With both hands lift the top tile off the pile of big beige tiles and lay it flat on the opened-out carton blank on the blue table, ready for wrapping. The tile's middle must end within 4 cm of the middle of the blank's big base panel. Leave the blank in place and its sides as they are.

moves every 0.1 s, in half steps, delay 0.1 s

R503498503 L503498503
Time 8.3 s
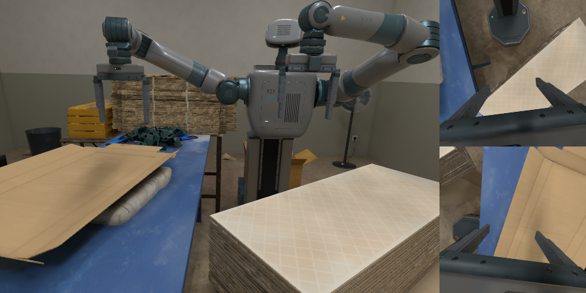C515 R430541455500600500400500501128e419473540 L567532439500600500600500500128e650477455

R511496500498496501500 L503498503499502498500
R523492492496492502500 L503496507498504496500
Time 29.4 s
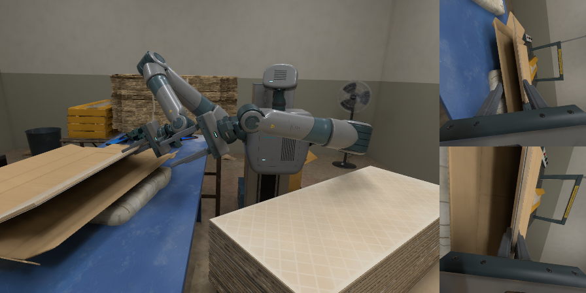C515 R412578491413545518455411508009e435496534 L468560434410543502457410509058e610547449

R389490527 L553406461
R398482526 L551410462
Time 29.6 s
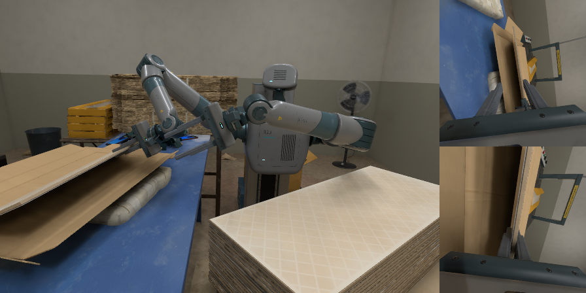C515 R402579493412545518456411508009e433497541 L472552431410543502457410509058e612544449

R412484524 L539432474
R427484519 L523456483
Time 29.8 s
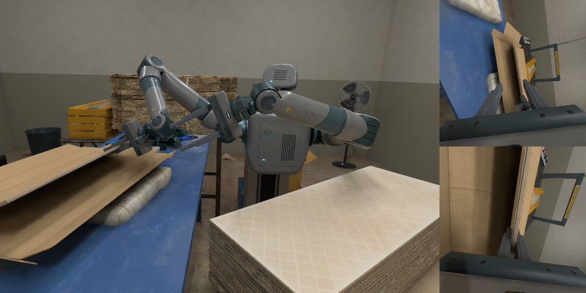C515 R394578495412545518456411508009e431499548 L476545427410543502457410509058e614542449

R447484515 L513478494
R464484512
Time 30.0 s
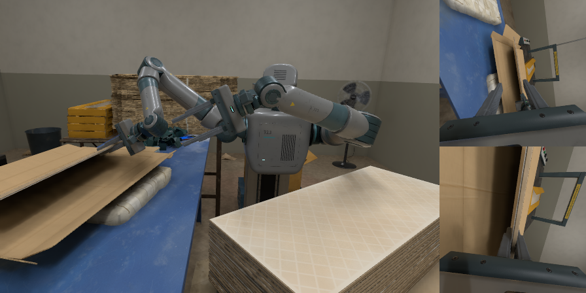C515 R387578496413545518455411508009e430500552 L477542426410544502457410509058e615540449

hold
R492486506
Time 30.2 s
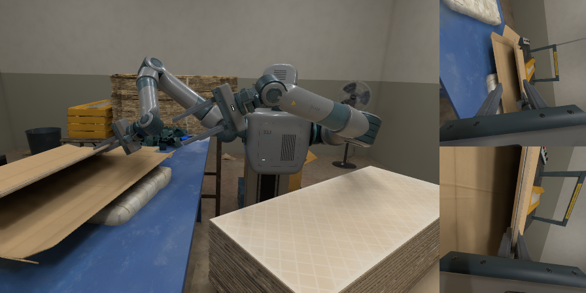C515 R384578497413545518455411508009e430500554 L478541426410544502457410509058e615540449

R500486504 L503496503
hold
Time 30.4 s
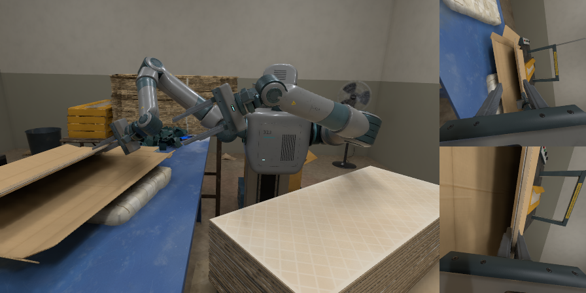C515 R384578497413545518455411508009e430500554 L478541426410543502457410509058e615540449

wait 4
L504496505
L504494505
hold
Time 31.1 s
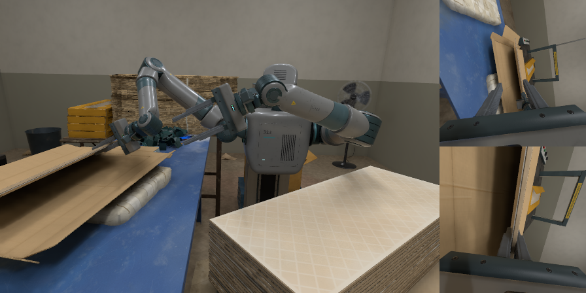C515 R384578497413545518455411508009e430500554 L478541426410543502457410509058e615540449

hold
hold
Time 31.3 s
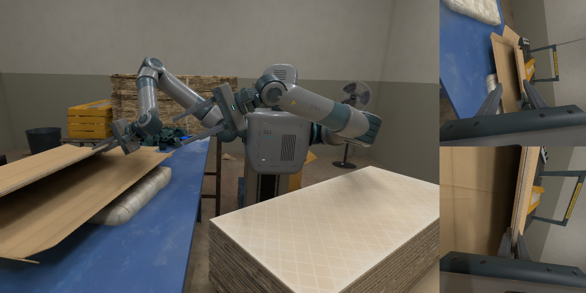C515 R384578497413545518455411508009e430500554 L478541426410543502457410509058e615540449

R496486502
R493488499499508503500
R484488494501508502500
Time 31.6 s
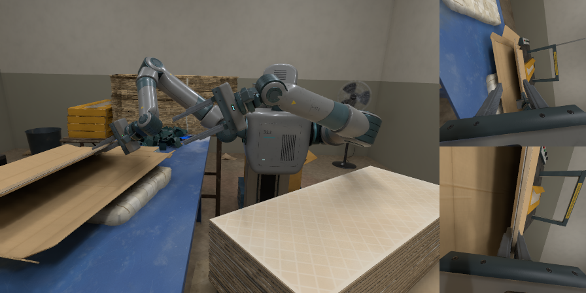C515 R383578497413545518455411508009e430500554 L478541426410543502457410509058e615540449

R478490490503508501500
R477490488502508499500
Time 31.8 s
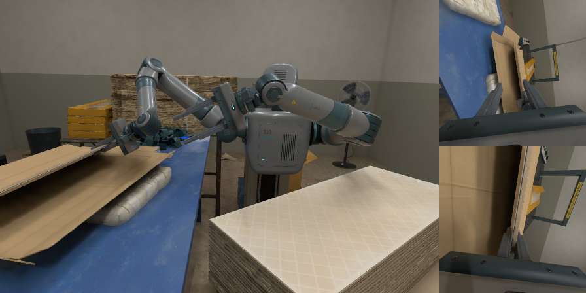C515 R382578496413545519455411508009e430500554 L478541426410543502457410509058e615540449

R481498491502506495510 L503498503
R488496497502506490506
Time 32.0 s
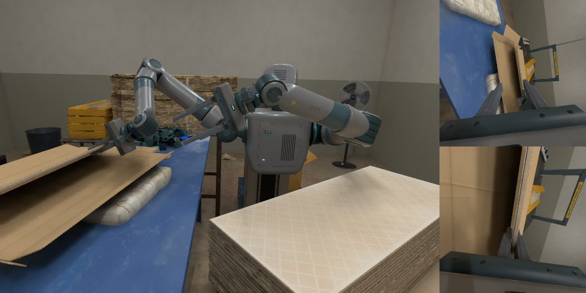C515 R380578495413545520455411508010e429501553 L478541426410543502457410509058e615540449

R491494500500504485523
R494496501497502479500
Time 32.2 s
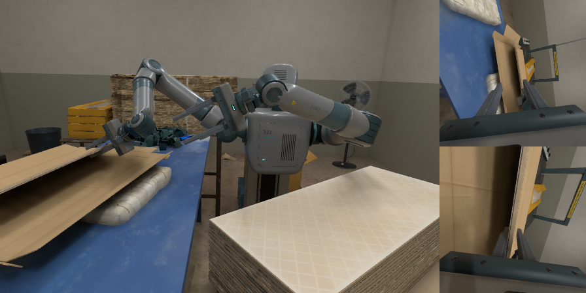C515 R379579495414547522454412508018e429502552 L478541426410543502457410509058e615540449

R498506501495502474540
R497516499494502472526
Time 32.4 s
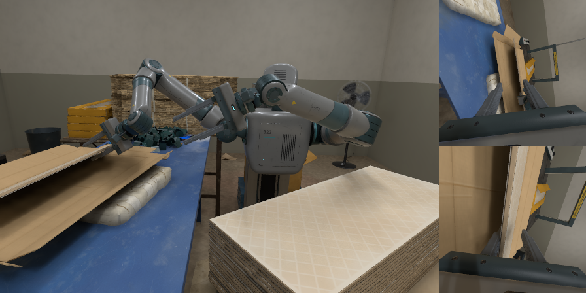C515 R378579495417551521449414509066e429502554 L478541426410543502457410509058e615540449

R502526499493502470530
R502536499494502472500
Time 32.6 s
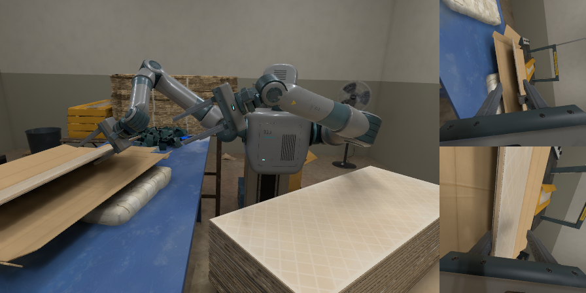C515 R378581495421557521444418510095e428503556 L478541426410543502457410509058e615540449

R506540499494500476511
R510534498496500480500
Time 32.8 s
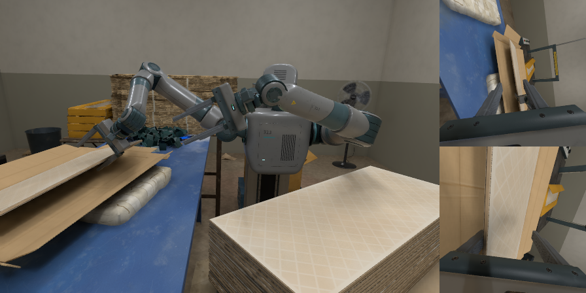C515 R377585495425563521438422511122e427505558 L478541426410543502457410509058e615540449

R514524496495500485500
R522512495
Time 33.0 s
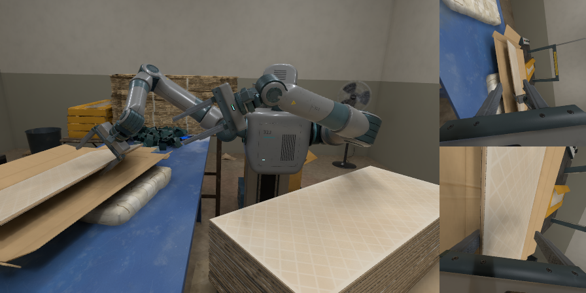C515 R378589495427566520435425511123e425507558 L478541426410543502457410509058e615540449

R531502495496502491500e499500494
R541496493
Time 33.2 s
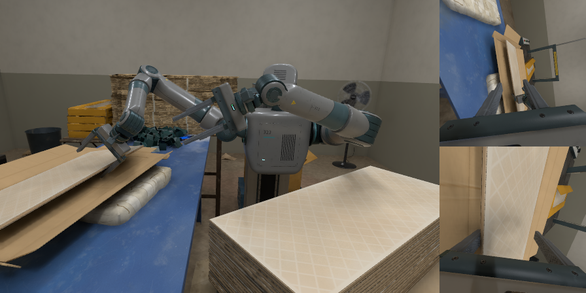C515 R379591494428567519434425512122e424508558 L478541426410543502457410509058e615540449

R547496492
R553496492
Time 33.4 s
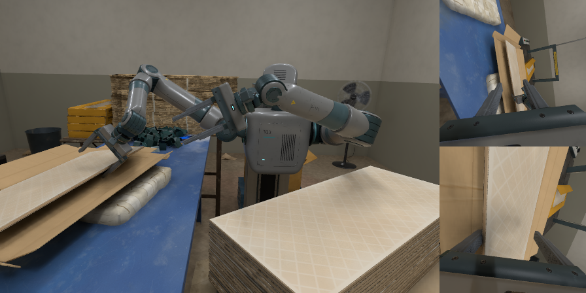C515 R381591494427566520435425512120e425507557 L477541426410543502457410509058e615540449

R555496491
R549496492
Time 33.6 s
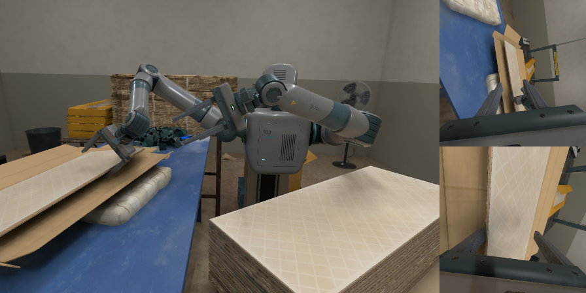C515 R385591493428567520434425512121e425507556 L478541426410543502457410509058e615540449

R543496494499500492500 L503496503
R537496495
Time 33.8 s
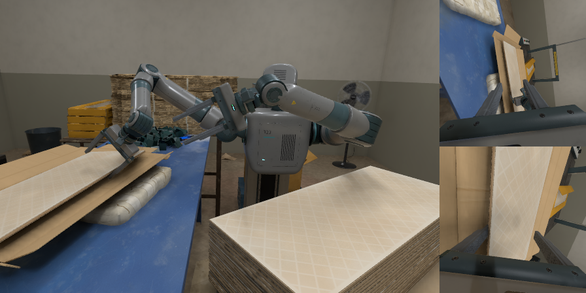C515 R388591492428567520434426512121e425507555 L478541426410543502457410509058e615540449

R533496496
R533496496
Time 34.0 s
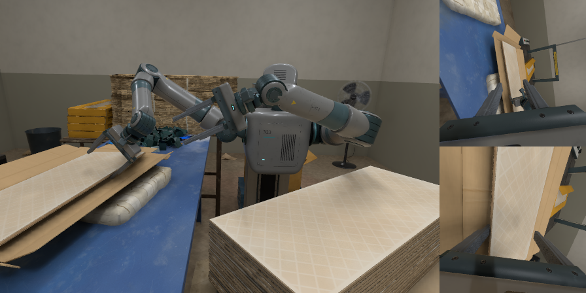C515 R390591492429567520434426512120e425507553 L478541426410543502457410509058e615540449

R533498496
R533496496
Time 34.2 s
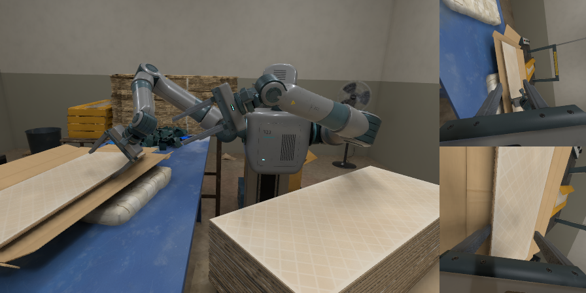C515 R392591492429567520434426512120e425506553 L477541426410543502457410509058e615540449

R533492496
R537478495
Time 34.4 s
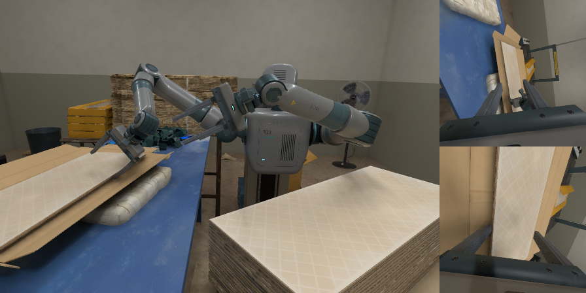C515 R394591491429567520434426512120e425506552 L477541426410543502457410509058e615540449

R533462496
R532436494
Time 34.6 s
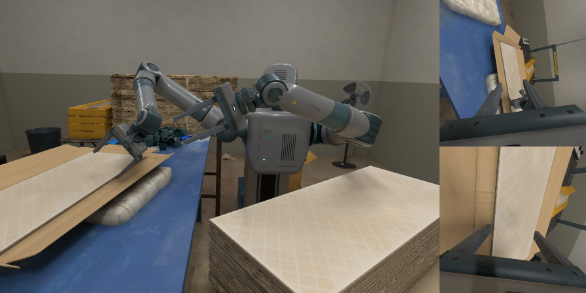C515 R398588490430569519432428512120e426505552 L478541426410543502457410509058e615540449

R537412495
R542388492 L502498504
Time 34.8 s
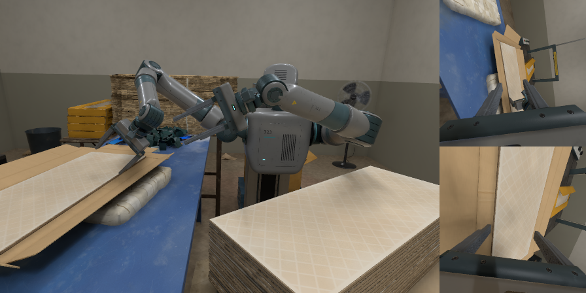C515 R400584490431569519432428512120e427503553 L478541426410543502457410509058e615540449

R545378493
R541390495
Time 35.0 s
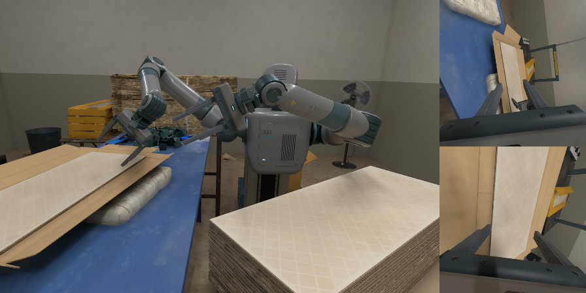C515 R403574489431570519431428513120e431499554 L478541426410543502457410509058e615540449

R533414496
R519448498 L501498502
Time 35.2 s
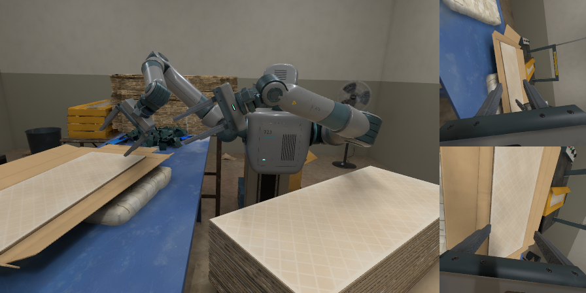C515 R407563489431570519431428512120e436493556 L478541426410543502457410509058e615540449

hold
R503490501
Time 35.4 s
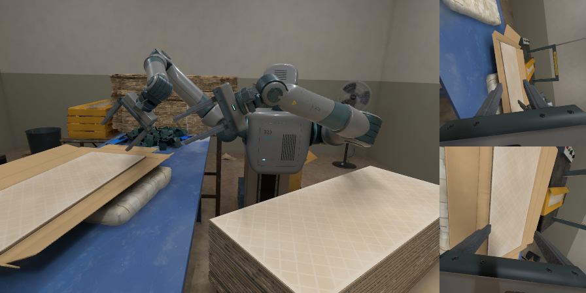C515 R408561489431570519431428513120e437492556 L478541426410543502457410509058e615540449

hold
L503496503
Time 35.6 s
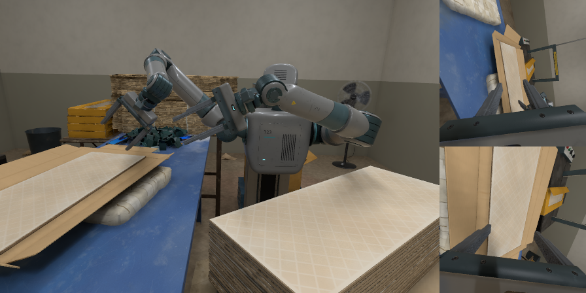C515 R408560488431570519431428513120e437491556 L478541426410543502457410509058e615540449

hold
hold
R517504499501502502491
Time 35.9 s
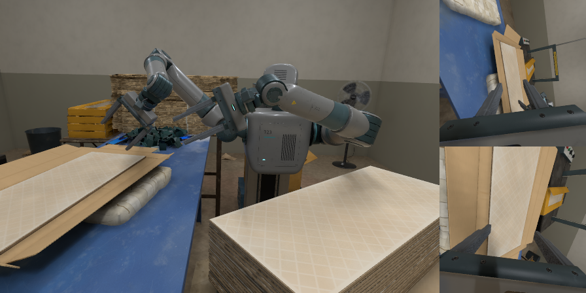C515 R408560488431570519431428513120e437491556 L478541426410543502457410509058e615540449

R537510495502502505470
R569520487505506511500
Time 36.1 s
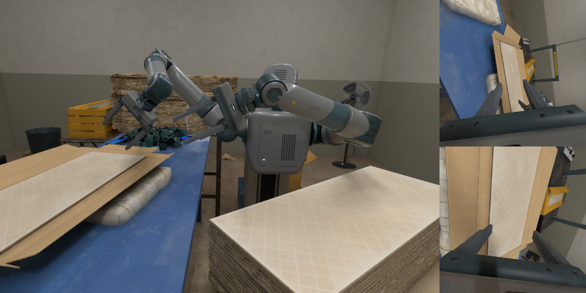C515 R409561488431569520432428513098e438491555 L478541426410543502457410509058e615540449

R592528481507508516479
R610536477510510517500e546472368
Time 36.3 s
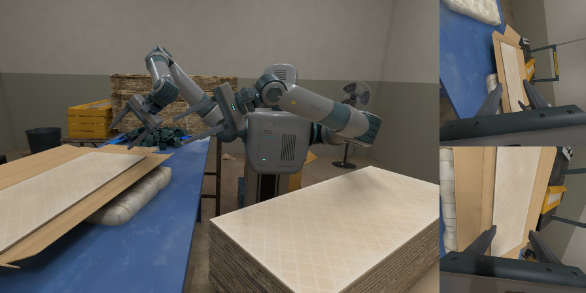C515 R415563487429566522435425513076e440489551 L478541426410543502457410509058e615540449

R615540478510510517481e545488355
R605550480510508517500e545502349
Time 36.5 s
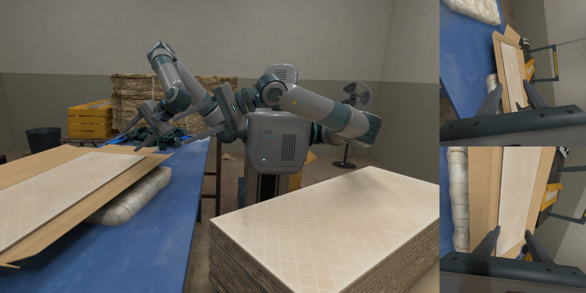C515 R424566485425561526440421512055e444485540 L478541426410543502457410509058e615540449

R591562484509508520485e532524346
R574576489509508520500e531538344
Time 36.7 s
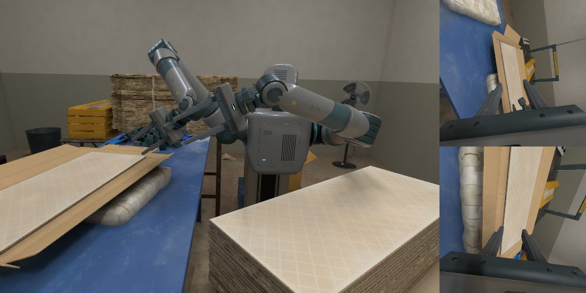C515 R433570483423556529444418511037e448485528 L478541426410543502457410509058e615540449

R560586491508506518493e525556349
R541586495507506516500e515566366
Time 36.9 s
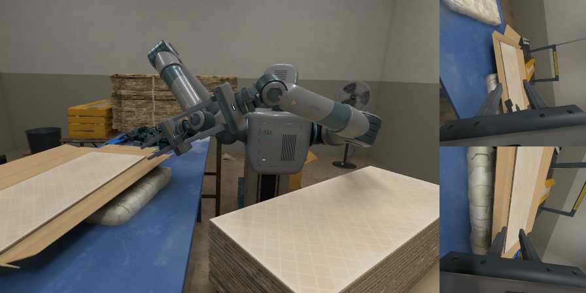C515 R439576482420550532450414510028e451487515 L478541426410543502457410509058e615540449

R527580497506504513500e496578392
R513564501504502509500e486568425
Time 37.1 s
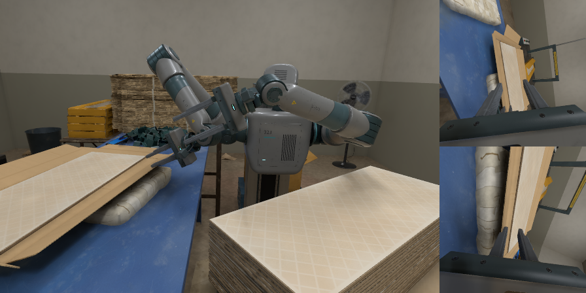C515 R442584482418545535455411509028e454492503 L478541426410543502457410509058e615540449

R505544502e491548454
R503524503e496526476
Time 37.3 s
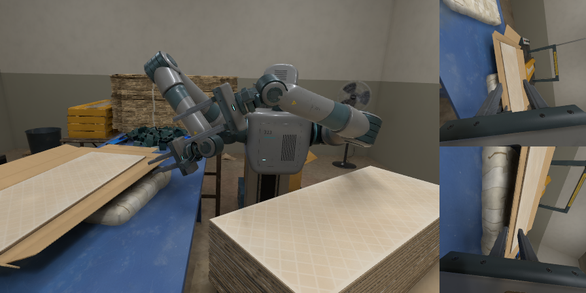C515 R443589481417543536457410508028e453499496 L478541426410543502457410509058e615540449

R503508503498500501500
hold
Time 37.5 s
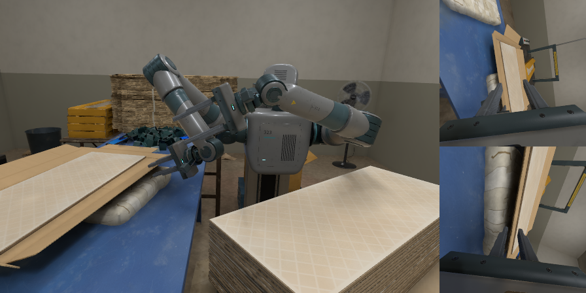C515 R443591482417542536458410508028e453501493 L478541426410543502457410509058e615540449

hold
hold
R495502502
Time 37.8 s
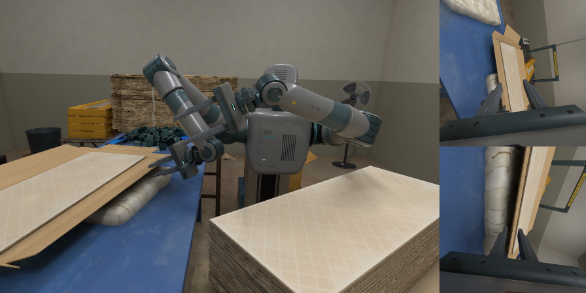C515 R443591482417542535458410509028e453501493 L478541426410543502457410509058e615540449

R485506506500500500497
R469514509
